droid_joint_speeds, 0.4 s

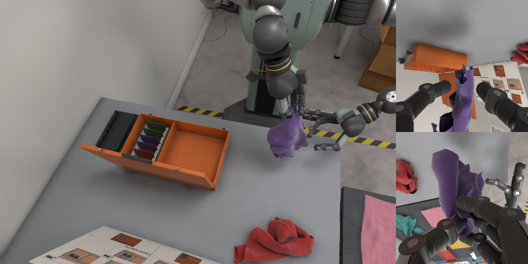R joints 134 9 -110 81 -55 45 8, 555 86 307, 8 38 -92, -98 18 -1, 0, tips 0 -3 143, 23 4 144, 0 14 147, -23 1 144. L joints 111 83 -118 127 -25 12 -10, 514 187 138, 44 -74 -51, 86 51 -1, 29, tips 0 26 144, 23 -101 131, 0 -20 145, -23 -101 130. Torso joints 590. Base. Camera 1040 26 896, -51 -23 -83, -29 95 -9

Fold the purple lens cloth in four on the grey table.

[0.00, 0.00, 0.00, 0.00, 0.00, 0.00, 0.00, 1.00, 0.000, 0.000, 0.000, 0.000, 0.000, 0.000, 0.000, 0.000, 0.000, 0.000, 0.000, 0.000, -0.03, -0.07, 0.02, 0.09, 0.08, -0.24, 0.14, 0.73, 0.000, -0.004, -0.003, 0.000, -0.001, 0.001, 0.000, -0.001, 0.002, 0.000, 0.000, 0.000, 0.000, 0.000, 0.000, 0.000]
